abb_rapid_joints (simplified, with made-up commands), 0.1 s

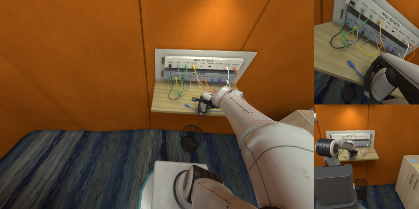R joints 19 -23 140 7 31 -24, 466 -87 877, 3 5 -100, 98 -22 1, 0, tips 25 57 154, 27 75 156, 9 63 92, -14 60 82, -31 58 74. Torso joints 353. Base. Camera 19 161 1418, 67 4 -74, 7 -100 0
MoveAbsJ [19.1,-23.5,140.1,6.7,30.8,-24.1], v10, fine, tool0;
g_MoveTo 0.0;
Set_thumb [24.9,56.8,154.2];
Set_index [26.9,75.4,156.0];
Set_middle [9.2,62.9,92.4];
Set_ring [-14.0,60.1,82.0];
Set_little [-30.6,57.8,74.2];
Set_torso [353.4];
Set_base [0.0,0.0,0.0];

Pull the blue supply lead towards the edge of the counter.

g_MoveTo 3.6;
Set_thumb [23.8,47.8,155.2];
Set_index [24.9,85.4,157.0];
Set_middle [9.2,61.9,99.4];
Set_ring [-14.1,57.7,92.0];
Set_little [-30.6,55.8,80.2];
Set_base [0.1,0.0,0.0];
